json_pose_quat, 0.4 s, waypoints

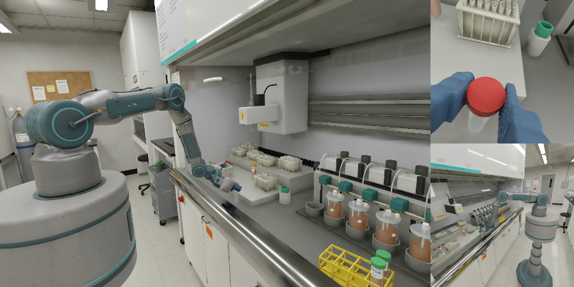R 721 250 95, 80 -13 -58, -15 -99 1, 34. Camera 133 -715 571, 43 88 -20, 89 -45 -7
{"arm": {"position": [0.721, 0.250, 0.095], "rotation": [0.038, 0.888, -0.068, 0.454], "gripper": 0.034}}

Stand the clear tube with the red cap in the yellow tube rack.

{"arm": {"position": [0.722, 0.251, 0.109], "rotation": [0.035, 0.885, -0.074, 0.458], "gripper": 0.031}}
